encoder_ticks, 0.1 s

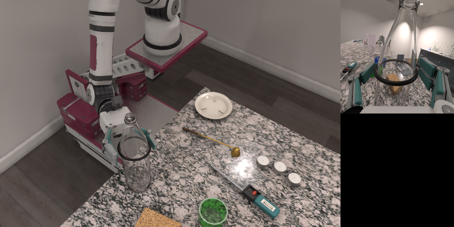R joints 78 46 7 107 124 70 9, 625 -575 1091, 92 -38 0, -37 -91 17, 102. Torso joints 441. Camera 986 -895 1752, -41 54 -74, 79 61 0
2938,2571,2125,3263,3461,2839,2154,102,441

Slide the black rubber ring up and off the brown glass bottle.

2941,2569,2129,3262,3458,2833,2180,102,441
